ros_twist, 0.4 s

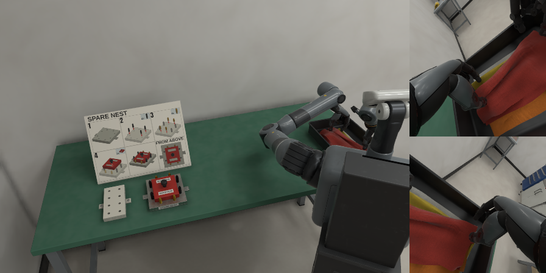R 522 -29 881, -8 14 -99, 61 -78 -16, 19, tips 17 21 124, 26 71 125, 6 44 75, -13 41 67. L 642 123 869, -11 11 -99, -61 78 15, 25, tips 16 -18 124, 26 -75 125, 6 -44 75, -13 -40 67. Base. Camera -802 129 1778, 73 36 -58, 41 -91 -6

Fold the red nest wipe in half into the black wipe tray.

right_twist: {linear: {x: 0.000, y: 0.000, z: 0.023}, angular: {x: -0.05, y: -0.03, z: 0.00}}
right_gripper: {position: 0.020}
right_thumb: {thumb_x: 0.000, thumb_y: 0.000, thumb_z: 0.000}
right_index: {index_x: 0.000, index_y: 0.000, index_z: 0.000}
right_middle: {middle_x: 0.000, middle_y: 0.000, middle_z: 0.000}
right_ring: {ring_x: 0.000, ring_y: 0.000, ring_z: 0.000}
left_twist: {linear: {x: -0.002, y: -0.004, z: -0.006}, angular: {x: -0.07, y: -0.07, z: 0.00}}
left_gripper: {position: 0.025}
left_thumb: {thumb_x: 0.000, thumb_y: 0.000, thumb_z: 0.000}
left_index: {index_x: 0.000, index_y: 0.000, index_z: 0.000}
left_middle: {middle_x: 0.000, middle_y: 0.000, middle_z: 0.000}
left_ring: {ring_x: 0.000, ring_y: 0.000, ring_z: 0.000}
cmd_vel: {linear: {x: 0.000, y: 0.000}, angular: {z: 0.000}}
